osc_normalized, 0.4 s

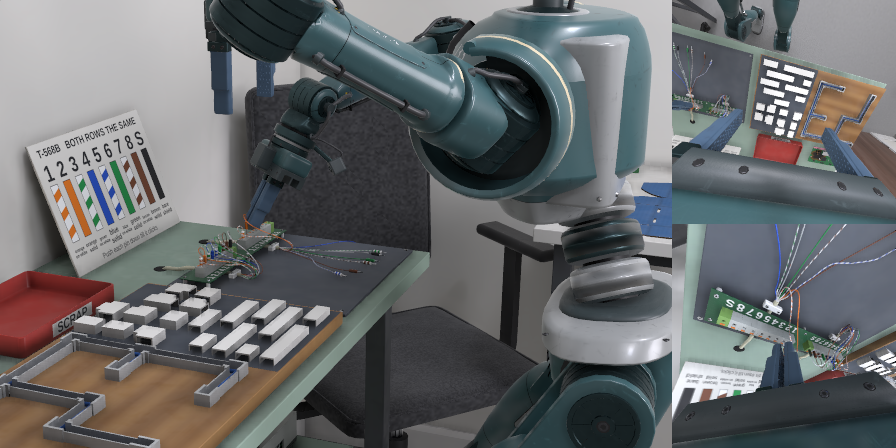R 496 -132 861, 34 35 -87, -72 70 0, 4. L 354 200 1126, 0 0 -100, 0 100 0, 110. Base. Camera -212 1418 1376, 33 -90 -29, -94 -35 1

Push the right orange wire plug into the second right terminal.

[0.005, 0.001, -0.050, 0.000, 0.000, 0.000, 1.00, 0.000, 0.000, 0.000, 0.000, 0.000, 0.000, -1.00, 0.000, 0.000, 0.000]
